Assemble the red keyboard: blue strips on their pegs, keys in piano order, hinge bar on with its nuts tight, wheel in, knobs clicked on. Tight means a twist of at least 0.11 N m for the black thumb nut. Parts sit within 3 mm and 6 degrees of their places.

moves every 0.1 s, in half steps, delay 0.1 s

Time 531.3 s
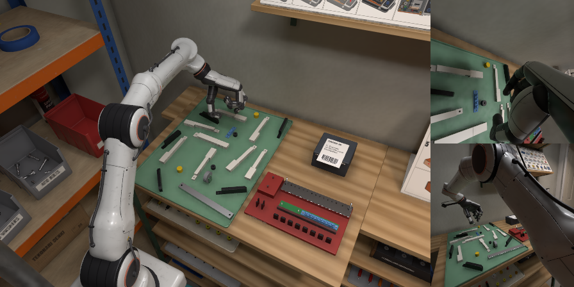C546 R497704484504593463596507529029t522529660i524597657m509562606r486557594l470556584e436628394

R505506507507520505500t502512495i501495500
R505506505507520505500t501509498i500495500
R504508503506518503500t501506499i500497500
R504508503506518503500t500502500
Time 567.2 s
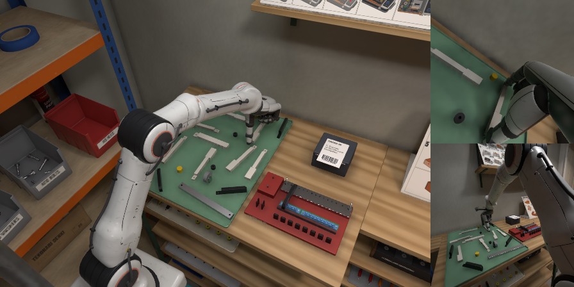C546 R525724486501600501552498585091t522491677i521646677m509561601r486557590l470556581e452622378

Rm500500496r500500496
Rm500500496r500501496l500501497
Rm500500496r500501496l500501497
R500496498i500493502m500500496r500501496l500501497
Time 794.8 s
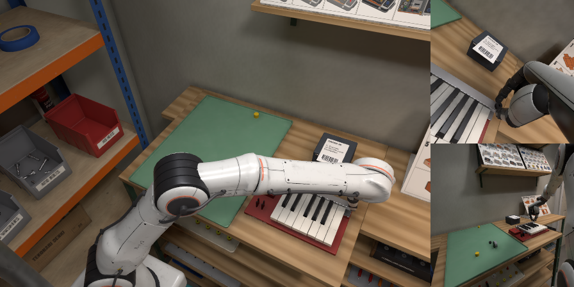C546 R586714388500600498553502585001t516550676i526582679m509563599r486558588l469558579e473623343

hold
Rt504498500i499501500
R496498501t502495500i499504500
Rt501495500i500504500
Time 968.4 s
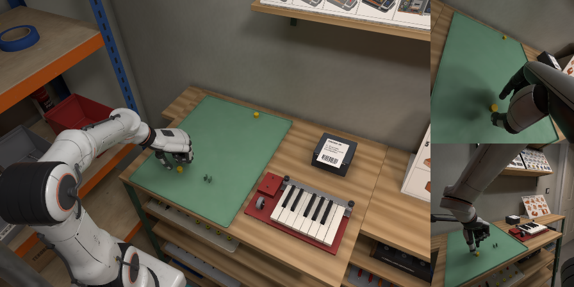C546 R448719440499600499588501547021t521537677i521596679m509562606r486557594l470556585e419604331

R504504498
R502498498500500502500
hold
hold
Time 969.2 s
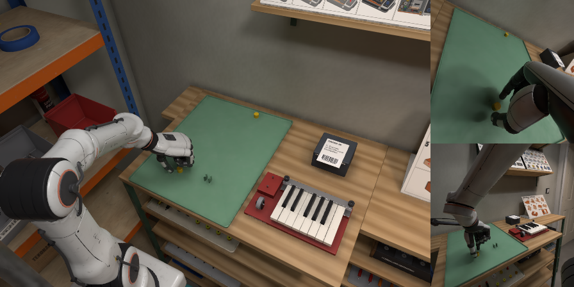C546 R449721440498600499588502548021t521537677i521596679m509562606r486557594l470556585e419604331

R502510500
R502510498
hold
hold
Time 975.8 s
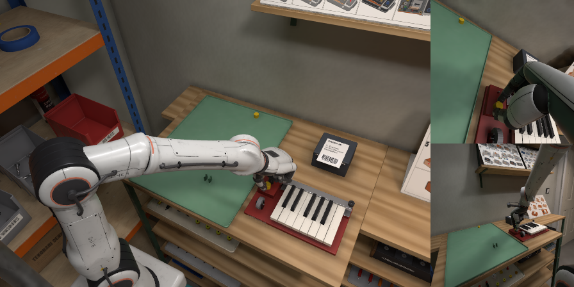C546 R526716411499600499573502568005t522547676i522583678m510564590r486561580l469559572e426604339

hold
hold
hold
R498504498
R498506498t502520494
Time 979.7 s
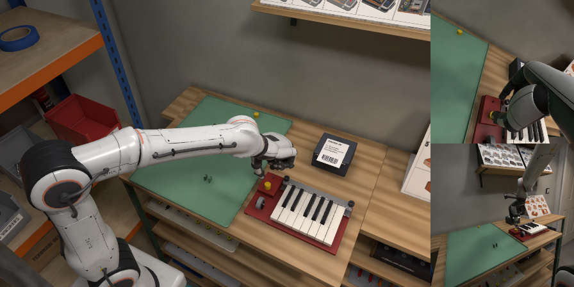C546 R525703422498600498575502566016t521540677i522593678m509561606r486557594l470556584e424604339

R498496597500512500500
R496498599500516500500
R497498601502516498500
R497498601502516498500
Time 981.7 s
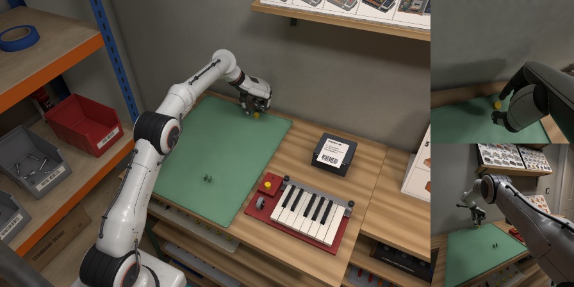C546 R524721508498600499597502523016t521540677i522593678m508562605r486557594l470556584e450643402

Ri500499500
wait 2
Ri500499500m499500500
R499498496i501499500
hold
Rm499500500
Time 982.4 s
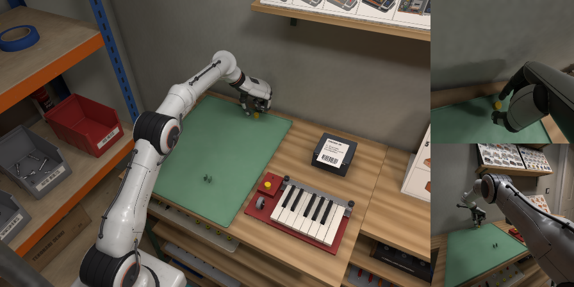C546 R524721508498600499597502523016t521540677i523592678m507562605r486557594l470556584e450643402

hold
Ri501500500m499500500
hold
R499500496
R500504498
R500508498500498500500m499500500
R500510498
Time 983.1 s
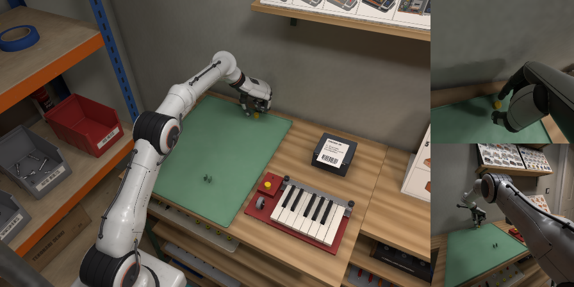C546 R524722508498600499597502524015t521540677i525592678m506562605r486557594l470556584e450643402

R500506498
R500502498
Ri501500500m499500500
hold
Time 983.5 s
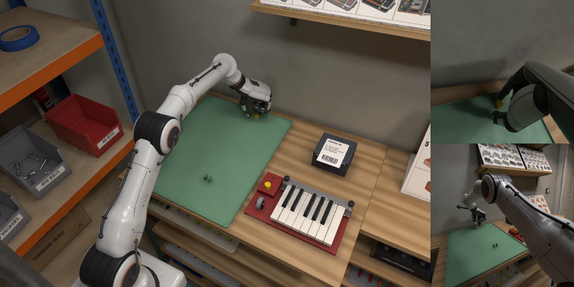C546 R524724508498600499597502524015t521540677i526592678m505562605r486557594l470556584e450643402

Rm499500500
Rt500505500i500498500m499500500
Rt500510500i501493500
Rt500511500i501491500m499500500
Rt500505500i501491500m499500500
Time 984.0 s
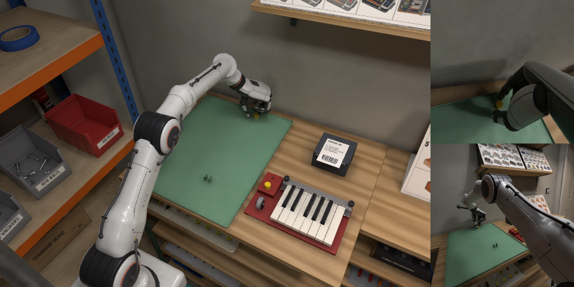C546 R524724508498600499597502524007t521547677i527588678m505562605r486557594l470556584e450643402

Rt500501499i499499499
Rt501509497i499493497m501500498r500500497l500500498
Rt502517494i499487494m502499495r500500496l500500496
Rt502521494i500483494m502499495r500500496l501500496
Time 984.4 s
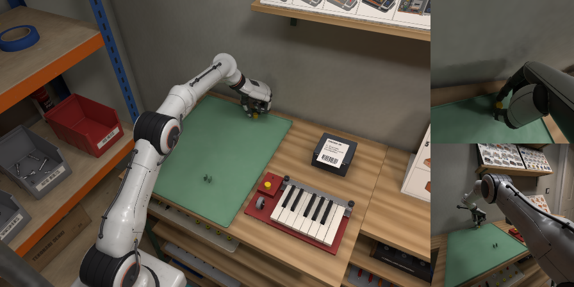C546 R524724508498600499597502524004t521549676i527585678m505562604r486558592l470556583e450643402

Rt503519494m502500495r500500496l501501496
Ri500483494m502500496r500500496l501501497
Ri500482494m501500496r499500496l501501497
Rm501500496r499501496l500501497
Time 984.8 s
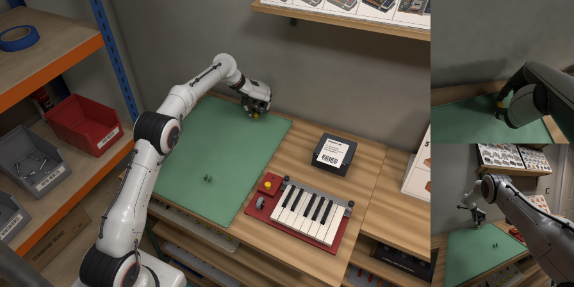C546 R524724508498600499597502524001t519551676i526585678m508561597r486557587l470557578e450643402

Rt505517494i500482494m501500496r500501496l500501497
R500490498m501500496r500501496l500501497
R500468498m501500496r500501496l500501497
R501442490
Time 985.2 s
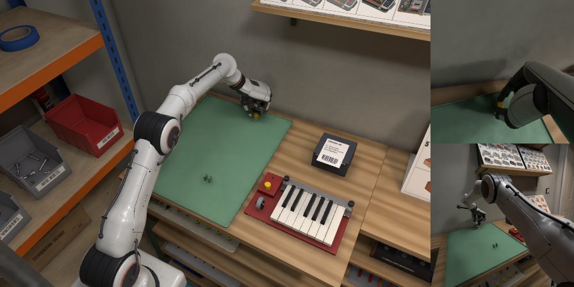C546 R524722508498600499597502524002t520550676i524585678m509562593r486558583l470558574e450642402

R502422471m500501497r499502498l500501498
R503420447
R506440421m500502498r499502499
R508462400
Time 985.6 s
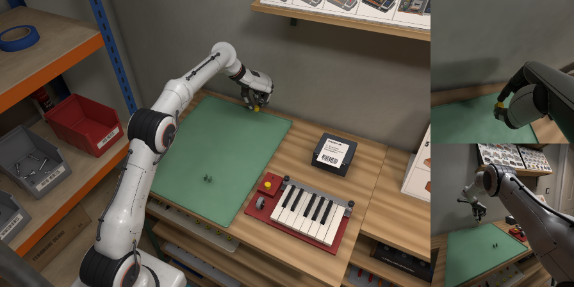C546 R525706498499600500597501524003t520550676i524585678m509563589r485560580l469559572e448630392

R508480390
R508490390
R508498390498502500500
R508500390t503518495r500501499
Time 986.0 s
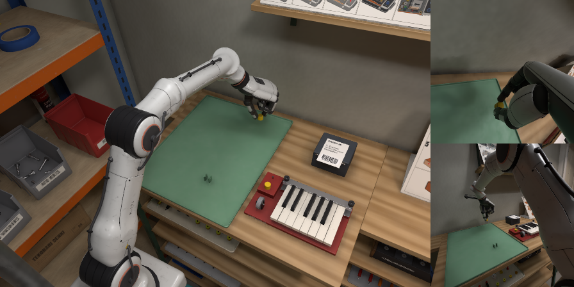C546 R526703477499600500597501524003t520550676i524585678m509564589r485560580l469559572e443616374

R508498388
R506498390
R506500390498502500500
R508502390
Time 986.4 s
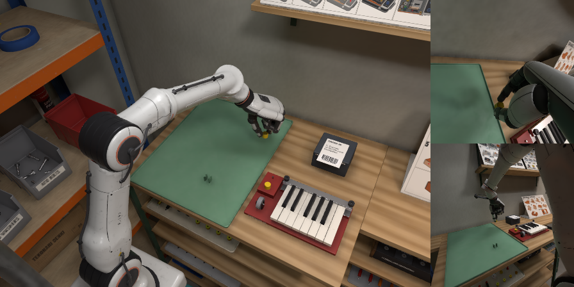C546 R528703453499600500597501524003t519550676i524585678m509564589r486561579l469559572e437608358

R508504390
R507512394
R508524400
R506532421
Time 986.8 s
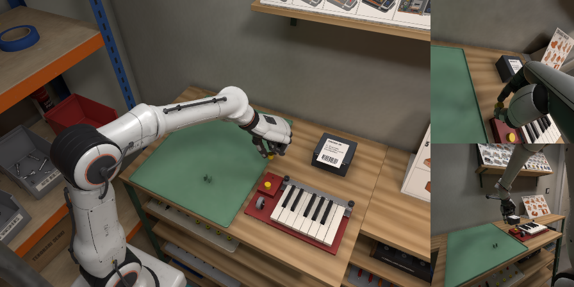C546 R530706429499600500597501523003t519550676i524585678m509564589r486561579l469559572e430605346

R502536455t503517494
R500532484
R499518496
hold
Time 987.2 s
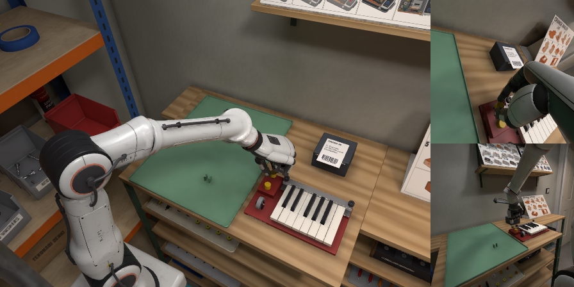C546 R530713420498600500597502523003t519550676i524585678m509564589r486561579l469559572e430605345

hold
hold
hold
hold
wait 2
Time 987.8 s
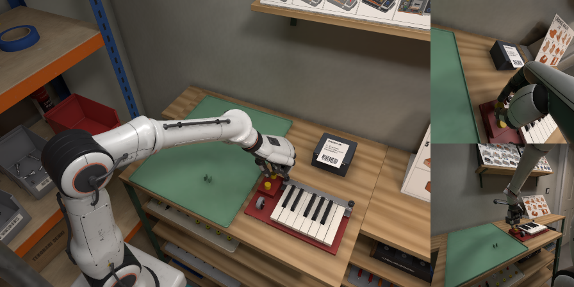C546 R530713420499600499597501523003t519550676i524585678m509564589r486561579l469559572e430605345

R500500500500502500500
R500506502t502517494i502481493
R500510502500502502500
R500510500
R500510498
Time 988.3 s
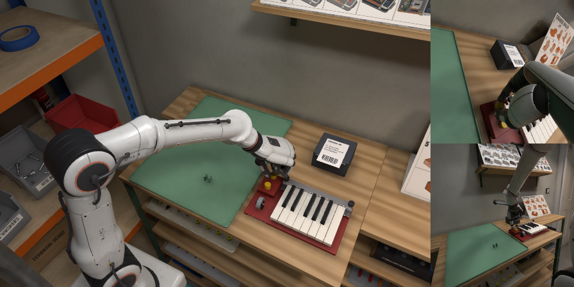C546 R531714421498600500598502522003t517550675i523584677m509564589r486561579l469559572e431605346

R500498498
hold
hold
hold
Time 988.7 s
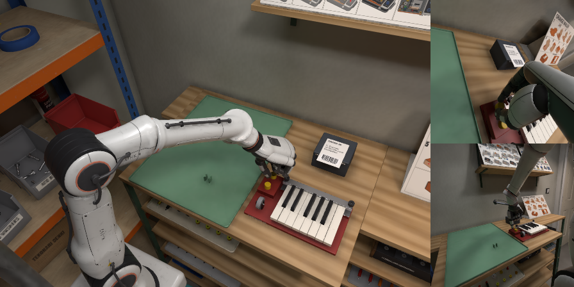C546 R531714421498600499598502522003t517550675i523584677m509564589r486561579l469559572e431605346

hold
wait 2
R498498498500498500500
hold
R498500500
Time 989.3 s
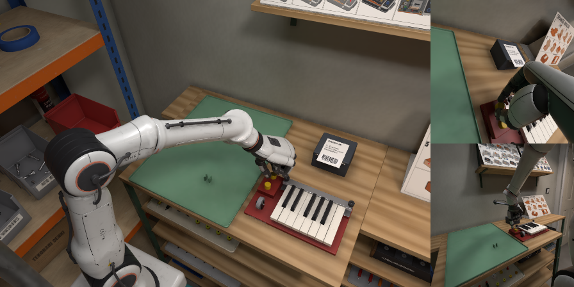C546 R531714421498600499597502522003t517550675i523584677m509564589r486561579l469559572e431605346

R498504500
R500508500
R500498498
hold
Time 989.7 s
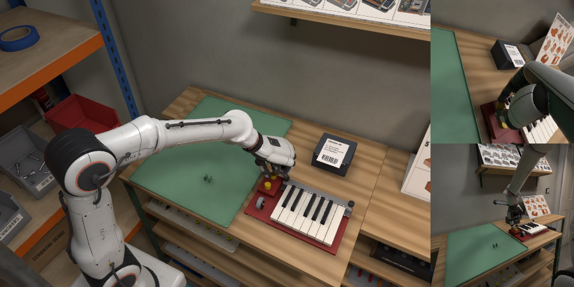C546 R530714421498600499597502523003t516550675i523584677m509564589r486561579l469559572e431605346

hold
Rt505518495i502483494
hold
hold
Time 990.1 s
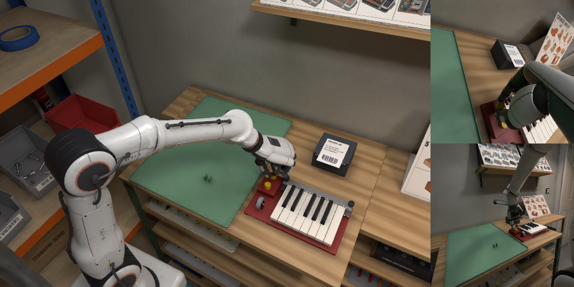C546 R530714421498600499597502523003t517549676i523584677m509564589r486561579l469559572e431605346

hold
hold
R500498500502500500500
R500500502
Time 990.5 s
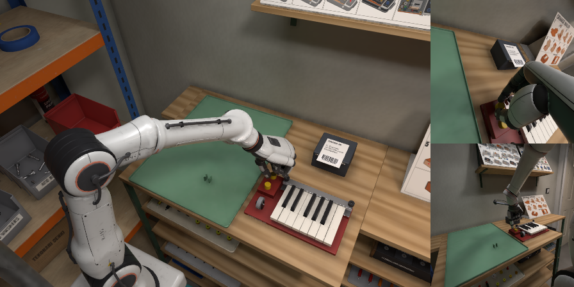C546 R531714421498600500597502523003t517549676i523584677m509564589r486561579l469559572e431605346

R500504500
R500508498
R500510498
R498498498
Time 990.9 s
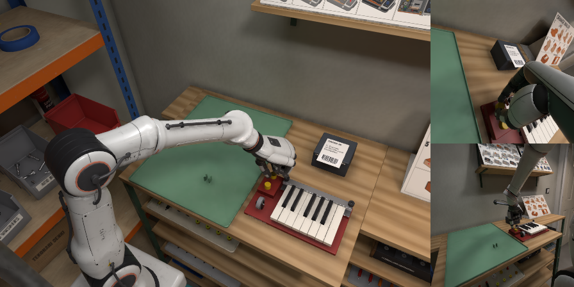C546 R531714421498600500597502523003t517549676i523584677m509564589r486561579l469559572e431605346

hold
R500500500
hold
hold
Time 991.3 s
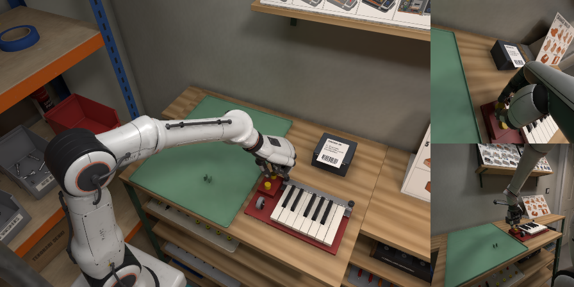C546 R531714421498600500597502523003t517549676i523584677m509564589r486561579l469559572e431605346

hold
R498498498
R498498496
R498498496
R498502498
R498506498
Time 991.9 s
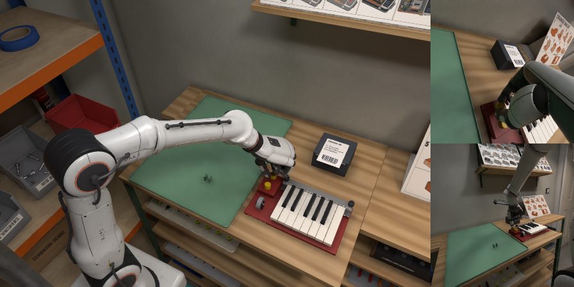C546 R530714421498600500597502523003t517549676i523584677m509564589r486561579l469559572e431605346

R498510498
R500498498
hold
hold
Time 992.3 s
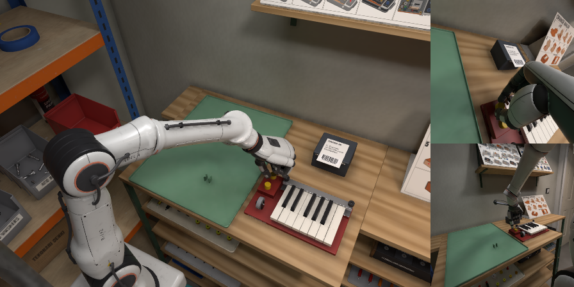C546 R530714421498600500597502523003t517549676i523584677m509564589r486561579l469559572e431605346

hold
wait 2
R498494500
R498490498
hold
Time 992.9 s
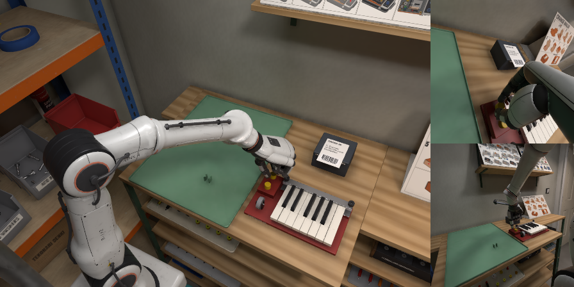C546 R530713421498600500597502523003t517549676i523584677m509564589r486561579l469559572e430605345

hold
R500498500
hold
R500500500
R500504500
R502508502498500500500
